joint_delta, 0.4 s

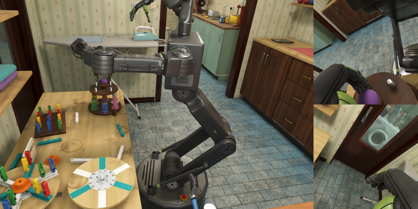R joints 46 110 4 115 113 -93 24, 288 -401 1207, 0 0 -100, 100 0 0, 96, tips 15 -12 123, 21 106 124, 4 106 125, -13 107 122, -28 104 102. L joints 95 24 -95 80 132 -84 -86, 433 39 947, 0 0 -100, 76 65 0, 37, tips 15 -20 124, 23 -72 126, 5 -72 125, -10 -43 56, -22 -42 51. Torso joints 372. Base. Camera 106 1141 1437, 2 -87 -49, -100 -6 5

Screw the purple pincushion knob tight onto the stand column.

R500500500501501500501500 L501365490369464261156486t500501500i500500500m500499500r500499500l500500500 B500500500
